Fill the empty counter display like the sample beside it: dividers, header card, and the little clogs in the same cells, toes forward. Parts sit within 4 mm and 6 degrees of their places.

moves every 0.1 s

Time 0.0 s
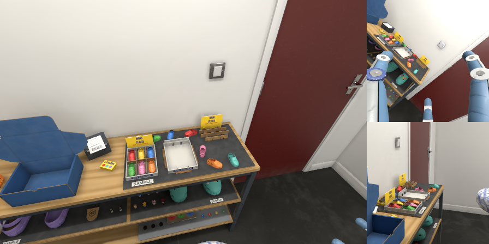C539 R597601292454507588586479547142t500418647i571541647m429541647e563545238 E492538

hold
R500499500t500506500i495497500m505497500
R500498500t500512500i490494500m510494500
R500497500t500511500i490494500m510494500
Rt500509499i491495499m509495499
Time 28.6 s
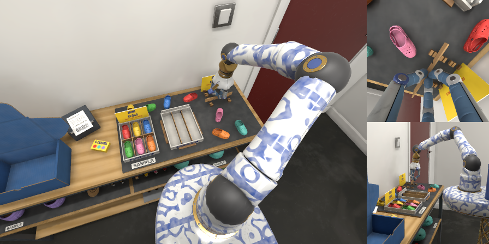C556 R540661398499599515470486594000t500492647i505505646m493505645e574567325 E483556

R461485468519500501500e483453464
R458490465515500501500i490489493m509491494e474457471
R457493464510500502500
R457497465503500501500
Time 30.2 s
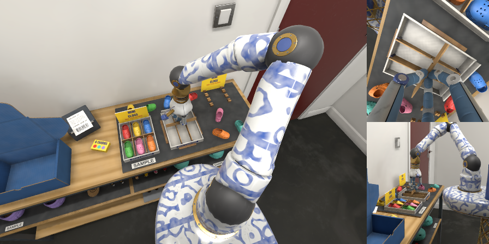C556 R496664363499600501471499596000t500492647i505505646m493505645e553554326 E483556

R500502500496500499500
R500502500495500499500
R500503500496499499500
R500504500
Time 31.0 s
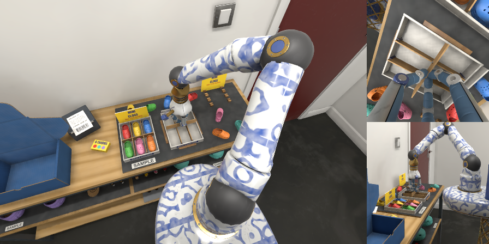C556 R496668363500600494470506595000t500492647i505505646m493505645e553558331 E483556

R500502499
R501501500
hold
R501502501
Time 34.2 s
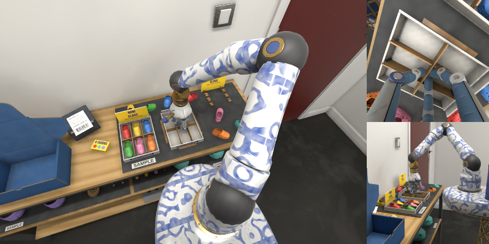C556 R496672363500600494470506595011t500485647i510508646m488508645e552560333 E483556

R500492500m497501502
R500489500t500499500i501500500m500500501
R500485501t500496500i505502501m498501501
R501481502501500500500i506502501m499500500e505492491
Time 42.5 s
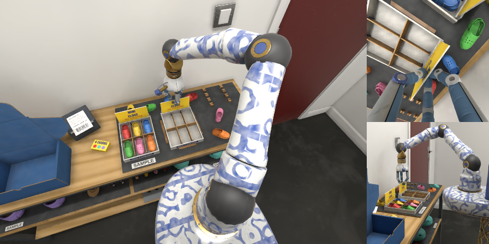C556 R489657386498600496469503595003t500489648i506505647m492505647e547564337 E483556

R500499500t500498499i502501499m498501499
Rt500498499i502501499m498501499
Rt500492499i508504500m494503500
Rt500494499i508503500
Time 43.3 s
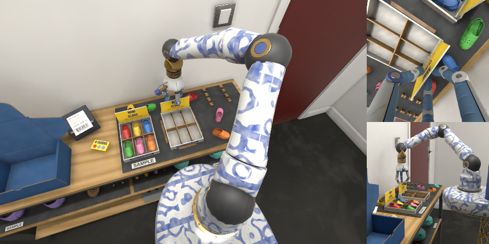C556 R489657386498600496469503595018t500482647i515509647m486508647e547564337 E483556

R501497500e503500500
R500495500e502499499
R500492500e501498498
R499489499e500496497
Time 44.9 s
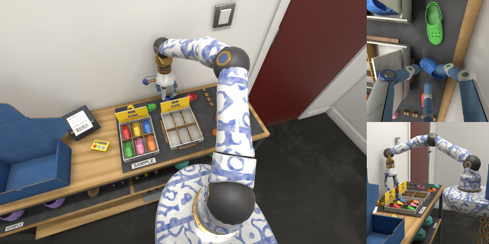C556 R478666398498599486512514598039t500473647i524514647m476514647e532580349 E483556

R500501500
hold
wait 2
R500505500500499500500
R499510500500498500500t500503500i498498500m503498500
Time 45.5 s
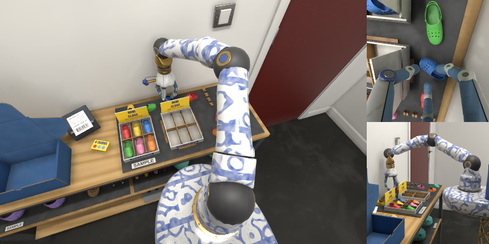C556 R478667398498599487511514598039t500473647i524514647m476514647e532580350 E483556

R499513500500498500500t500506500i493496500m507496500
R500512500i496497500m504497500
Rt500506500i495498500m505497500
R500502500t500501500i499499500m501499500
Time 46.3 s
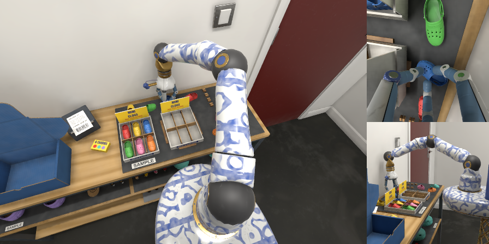C556 R478672398498599487510514599022t500483645i518509646m482509646e532582350 E483556

Rt500502500
Rm506499498
hold
R500499500
R500494500
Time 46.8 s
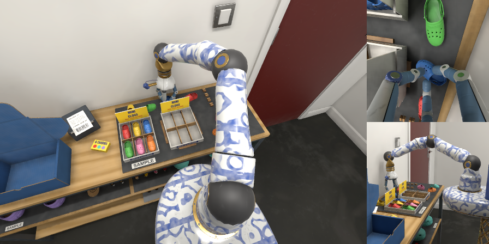C556 R478672398498599487510514599020t500484645i518508646m482508646e532582350 E483556

R500486500
R501473499
R503463497501499501500
R506453495503498501500e512472485
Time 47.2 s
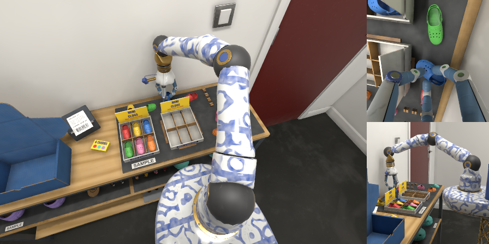C556 R478662398497599487509513599020t500484645i518508646m482508646e533577348 E483556

R510447491506496501500e517466479
R515446486509494502500e524458470
R521449480510492502500e528455461
R529459473510489501500e532456455
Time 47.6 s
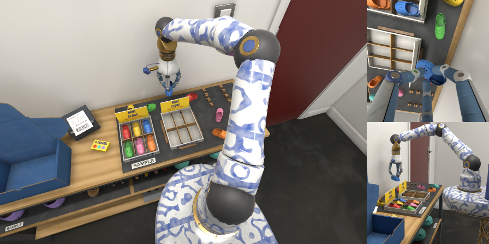C556 R484640393495600499501501600020t500485645i518508646m482508646e542560336 E483556

R534473468509486500500e533462451
R536493466505485499500e530475459
R536511468500486498500
R531530474495488497500
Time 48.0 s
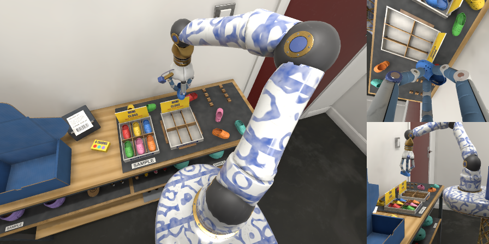C556 R498635380496600508481492598020t500485645i518508646m482508646e554548319 E483556

R524543480494490497500
R515550487495493498500e510517516
R508548492497497499500e506519520
R503539497498499499500e502517518
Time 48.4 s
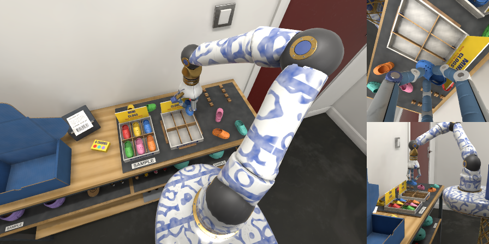C556 R505655374498600501471498596020t500485645i518508646m482508646e559554323 E483556

R500527499
R500513500
hold
R500500500
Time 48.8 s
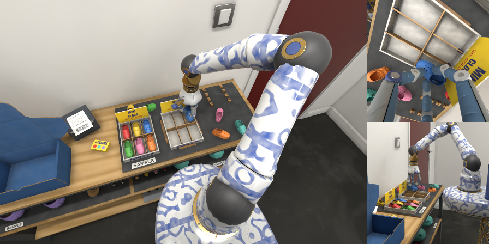C556 R506662373499600500471500596020t500485645i518508646m482508646e558557326 E483556

hold
R500501500
R500505500
R499510500
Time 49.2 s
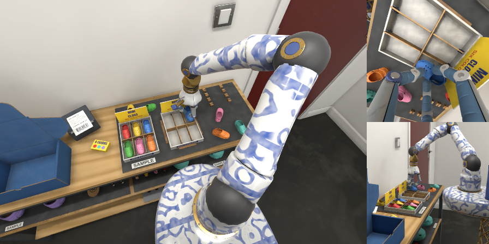C556 R506663374499600500471499596020t500485645i518508646m482508646e558557327 E483556

R499514500
R500515500
R500513500
R501510500
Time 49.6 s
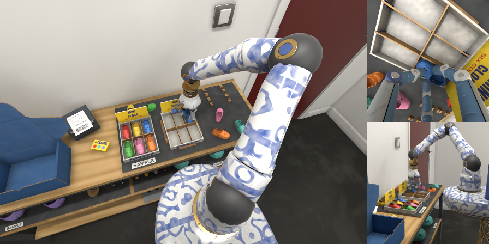C556 R506669374499600500471500596020t500485645i518508646m482508646e558560330 E483556

R500505500t500497500i496500499m504501499
Rt500494501i500502500m499503500
Rt500491502i503504501m497505501
Ri504504500m496504500
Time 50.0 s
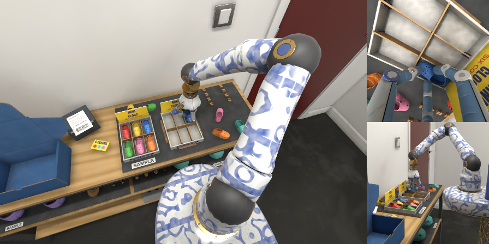C556 R506670374499600500471499596029t500477646i520511646m480511647e557560330 E483556

Ri503503500m497503500
hold
R500499500
R500498500
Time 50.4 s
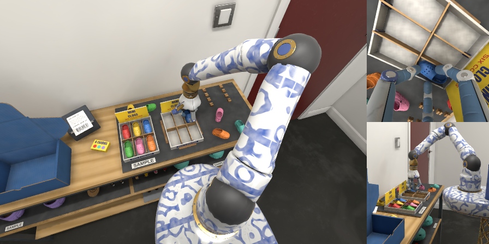C556 R506670374499600500471499596034t500475647i522513646m478513646e557560330 E483556

Rm501500500
R500498500
hold
hold
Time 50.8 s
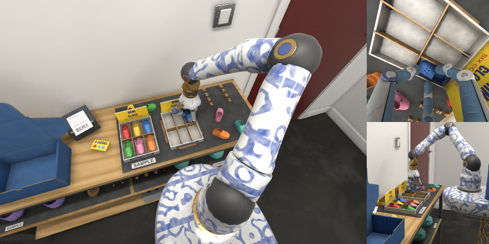C556 R506669374499600500471499596034t500475647i522513646m479513646e557560330 E483556

hold
hold
hold
hold
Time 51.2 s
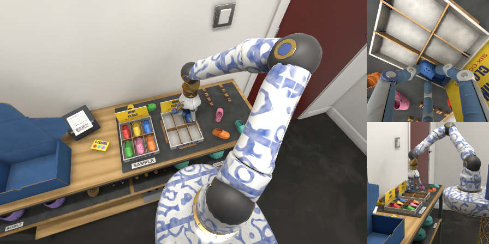C556 R506669374499600500471499596034t500475647i522513646m479513646e557560330 E483556

hold
hold
hold
hold
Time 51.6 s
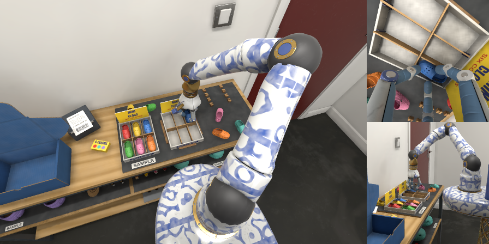C556 R506669374499600500471499596034t500475647i522513646m479513646e557560330 E483556

hold
hold
hold
hold
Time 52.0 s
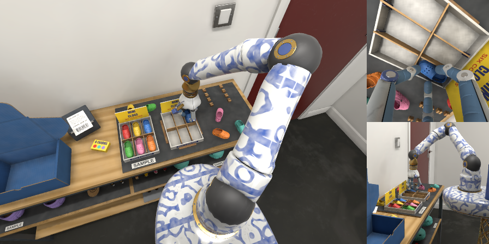C556 R506669374499600500471499596034t500475647i522513646m479513646e557560330 E483556

hold
hold
R500497500t500497499i502501500m497501500
R500493500
R501490500t500498500
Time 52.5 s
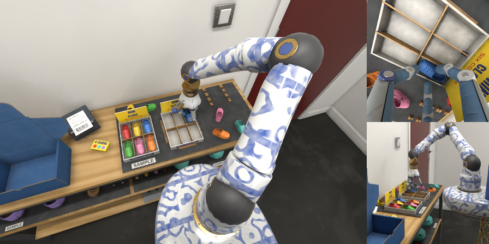C556 R506667374499600500471499596038t500473646i523514646m476514646e557559329 E483556

R501488499500499500500e504495494
R505486496502496500500e507492489
R512486493505492499500
R524488487508484498500
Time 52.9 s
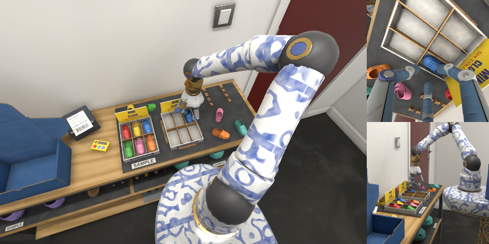C556 R509662372500600505463495593039t500472647i524514646m476514646e560556324 E483556

R533490481509477497500
R540494477507472495500e521484459
R543497476503470493500e523491463
R544501476497469492500e525500472
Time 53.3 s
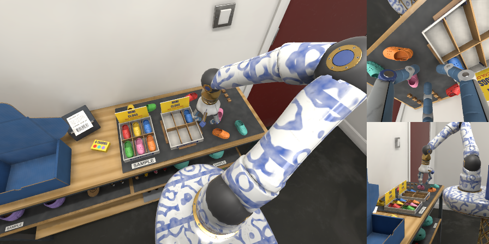C556 R526660363503599514429492570039t500472647i524514646m476514646e568549308 E483556

R543504477491470491500e525507481
R539509480487473492500
R534512483485477493500
R524514488488484495500
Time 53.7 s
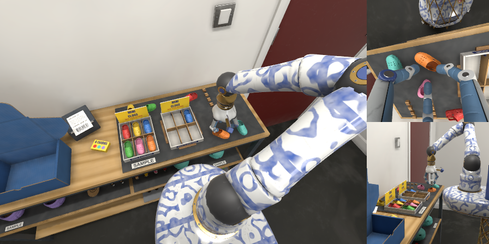C556 R542664354510599500408509539039t500472647i524514646m476514646e577553303 E483556

R514513493492490497500
R506508497
hold
hold
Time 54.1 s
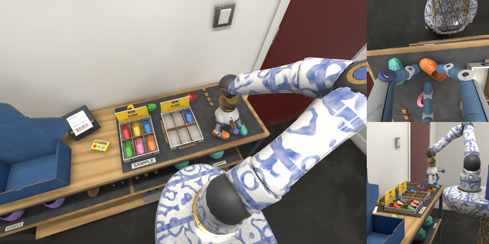C556 R544666353512599496406512533039t500472647i524514646m476514646e579556305 E483556

R499500500
R499501500
R499506501
R499511501t500503500i498499500m502499500
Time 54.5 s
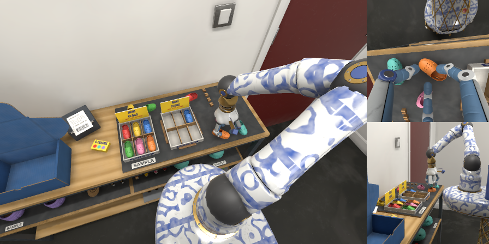C556 R544668353512599496406513533039t500473647i524514646m476514646e579556306 E483556

R500513500t500505500i493496500m507496500
R500512500t500505500i492495500m509495500
Rt500505500i496498500m504498500e503506505
R500502500t500505500i499499500m502499500
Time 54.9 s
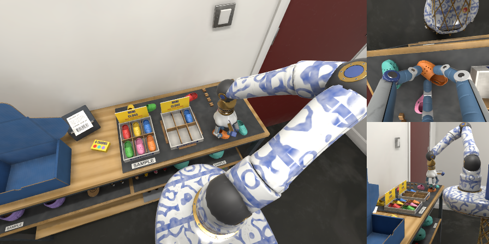C556 R544672353512599496406513533026t500479647i519510647m481510647e580559309 E483556

Rt500502499i497499499m503499499
Rt500503498i493497497m507497497
hold
hold
Ri494498498
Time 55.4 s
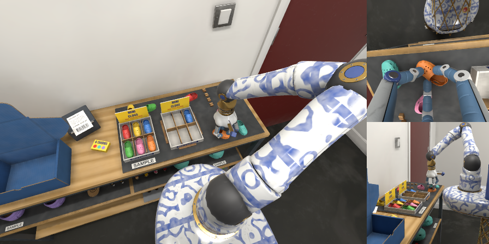C556 R544672353512599496406513533022t500482645i518509646m482509646e580559309 E483556

hold
hold
R500495500
R499488500
R495480500502504500500
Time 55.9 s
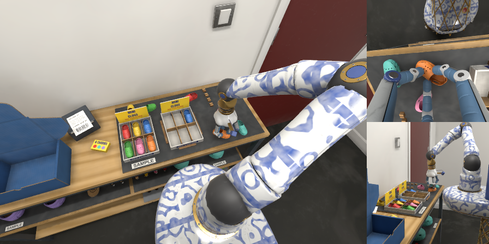C556 R544670353512599496406513533022t500482645i518508646m482509646e579558307 E483556

R488475499504511501500
R477476499507520503500e485480486
R466480498509529505500e480479489
R459487498508535507500
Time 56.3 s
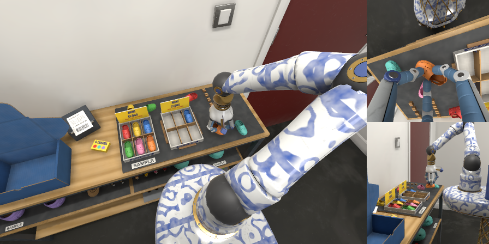C556 R535661353508600503418505557022t500483645i518508646m482508646e573549302 E483556

R457493498505537507500
R458499499501536507500
R462503500498532506500
R471508500497525505500
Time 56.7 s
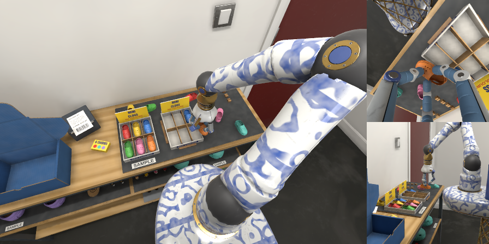C556 R518659352502600503456498590022t500483645i518508646m482508646e562544306 E483556

R481510500497517503500
R491507499498508502500
R497503499
hold
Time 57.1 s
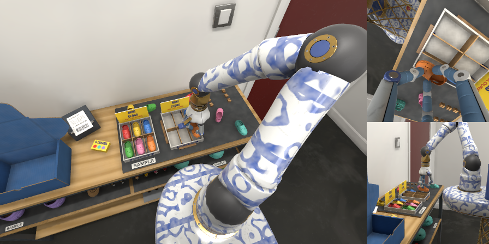C556 R512662352499600500471500596022t500483645i518508646m482508646e559545311 E483556

R500500500500500500500
hold
hold
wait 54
R500505500e502504504
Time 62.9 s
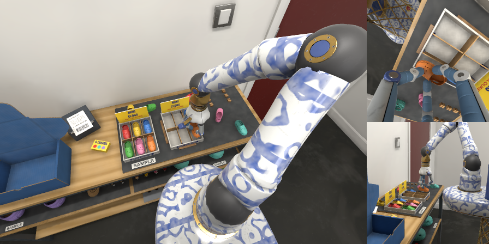C556 R512662352499600500471500596022t500483645i518508646m482508646e559546311 E483556

R500511500e501506508
R500514500e500506510
R500514500e499506511
R500512500e498505510
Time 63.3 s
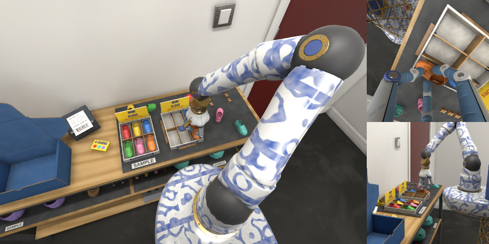C556 R513667352499600500471500596022t500483645i518508646m482508646e559548315 E483556

R500510500e498504507
Rt500498501i496500499m504500499e499502504
Rt500495501i500503500m499502500
Rt500493502i503504501m497504501
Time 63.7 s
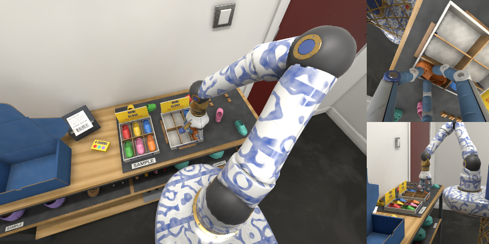C556 R513670352499600500471500596024t500481645i519509646m482509646e559549317 E483556

Ri503504500m497504500
Ri503503500m497503500
Ri502501500m498501500
Ri501500500m499500500
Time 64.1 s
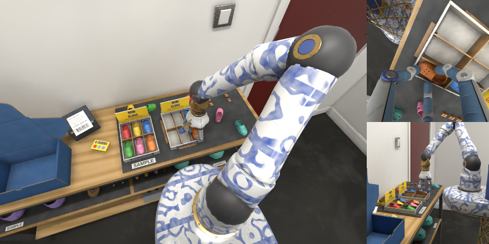C556 R513670352499600500471500596034t500476647i521513646m478513646e559549317 E483556

R500499500
R500498500
R500497500
hold
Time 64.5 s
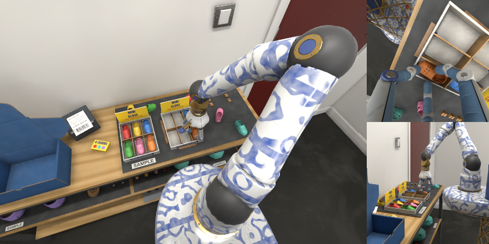C556 R513670352499600500471500596034t500475647i522512646m478512646e559549317 E483556

hold
hold
hold
hold
hold
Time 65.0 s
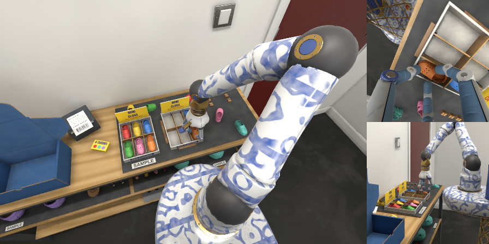C556 R513669352499600500471500596034t500475647i522512646m478512646e559549316 E483556

R500497500t500497500i502502500m498502500
R500494500
R500490500m498501500
R500488500
